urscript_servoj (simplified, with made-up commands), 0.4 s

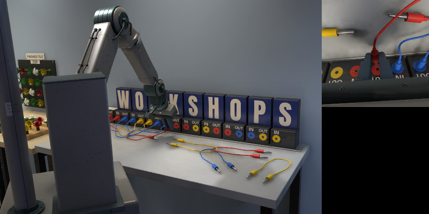R joints 37 33 -7 111 8 8 -1, 476 -401 931, 31 -35 -88, 75 66 1, 13. Torso joints 543. Base. Camera -927 18 1371, 94 -26 -23, -28 -96 -5
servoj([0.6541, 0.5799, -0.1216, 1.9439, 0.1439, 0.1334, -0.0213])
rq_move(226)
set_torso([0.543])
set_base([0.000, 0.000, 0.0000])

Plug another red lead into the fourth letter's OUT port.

servoj([0.6593, 0.6083, -0.1211, 1.8902, 0.1435, 0.1576, -0.0217])
rq_move(255)
set_base([0.000, 0.000, -0.0001])
